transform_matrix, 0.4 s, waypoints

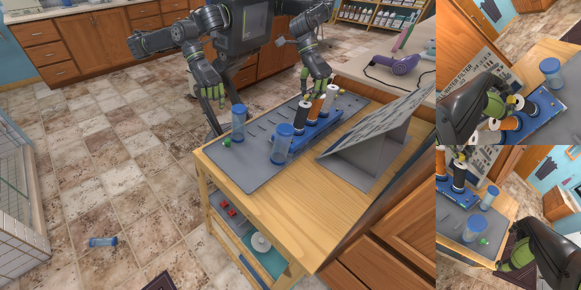R 363 -460 995, 1 1 -100, 100 -1 1, 52, tips 15 1 124, 15 92 126, 6 44 75, -10 40 66, -22 39 60. L 556 -189 993, 5 -2 -100, -98 18 -5, 17, tips 15 -29 124, 24 -61 126, 6 -60 125, -10 -43 56, -22 -42 51. Base. Camera 862 -816 1379, -57 42 -70, 62 78 -3
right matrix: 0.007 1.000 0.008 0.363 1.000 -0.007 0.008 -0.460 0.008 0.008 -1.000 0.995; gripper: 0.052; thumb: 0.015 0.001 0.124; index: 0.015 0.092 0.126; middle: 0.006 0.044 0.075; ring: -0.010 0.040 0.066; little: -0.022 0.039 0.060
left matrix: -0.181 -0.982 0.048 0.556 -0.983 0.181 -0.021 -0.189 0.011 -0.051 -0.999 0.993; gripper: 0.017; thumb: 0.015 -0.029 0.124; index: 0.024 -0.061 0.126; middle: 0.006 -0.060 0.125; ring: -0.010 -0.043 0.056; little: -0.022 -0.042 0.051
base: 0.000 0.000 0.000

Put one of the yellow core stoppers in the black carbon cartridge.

right matrix: 0.010 1.000 0.009 0.363 1.000 -0.010 0.007 -0.460 0.007 0.008 -1.000 0.995; ring: -0.010 0.041 0.065; little: -0.021 0.039 0.059
left matrix: -0.179 -0.983 0.047 0.557 -0.984 0.178 -0.017 -0.191 0.008 -0.050 -0.999 0.980; gripper: 0.002; thumb: 0.016 -0.040 0.121; index: 0.023 -0.054 0.124; middle: 0.006 -0.056 0.123; little: -0.021 -0.041 0.052
